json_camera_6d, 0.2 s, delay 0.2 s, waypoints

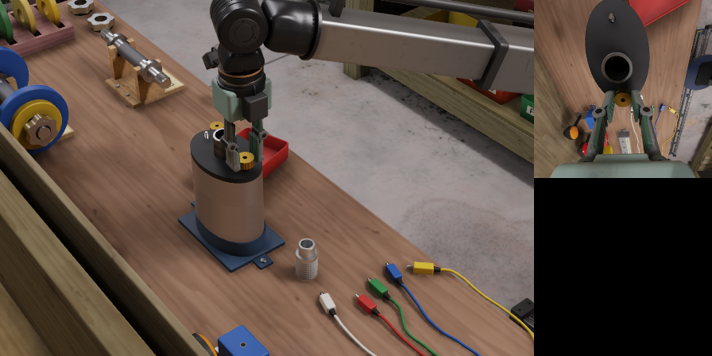R -33 -35 1340, 2 78 63, 85 -34 40, 27. Camera 1011, -2 -78 -63
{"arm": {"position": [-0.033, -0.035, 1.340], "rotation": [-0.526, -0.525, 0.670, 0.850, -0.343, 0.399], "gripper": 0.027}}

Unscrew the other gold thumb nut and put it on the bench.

{"arm": {"position": [-0.033, -0.035, 1.340], "rotation": [-0.947, -0.185, 0.264, 0.322, -0.599, 0.733], "gripper": 0.023}}
